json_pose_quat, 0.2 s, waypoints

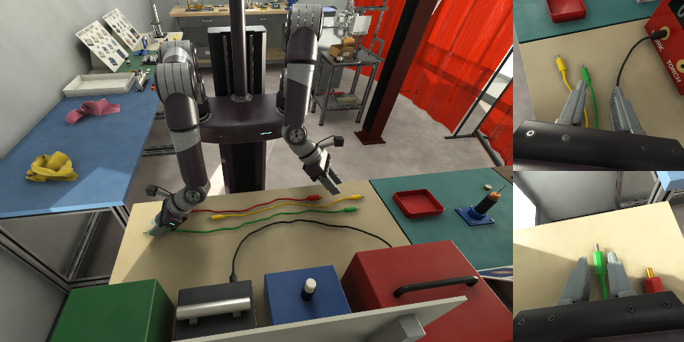R 409 -321 892, -1 -70 -71, -100 0 2, 28. L 395 255 989, 32 60 -73, 89 -46 0, 36. Base. Camera 881 -59 1538, -73 9 -68, 13 99 0
{"right": {"position": [0.409, -0.321, 0.892], "rotation": [0.273, 0.657, -0.651, 0.263], "gripper": 0.028}, "left": {"position": [0.395, 0.255, 0.989], "rotation": [0.189, -0.796, -0.482, -0.314], "gripper": 0.036}, "base": [0.000, 0.000, 0.000]}

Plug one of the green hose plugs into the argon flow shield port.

{"right": {"position": [0.409, -0.324, 0.881], "rotation": [0.270, 0.660, -0.651, 0.261]}, "left": {"position": [0.396, 0.256, 0.988], "rotation": [0.187, -0.797, -0.480, -0.315]}, "base": [0.001, 0.000, 0.000]}
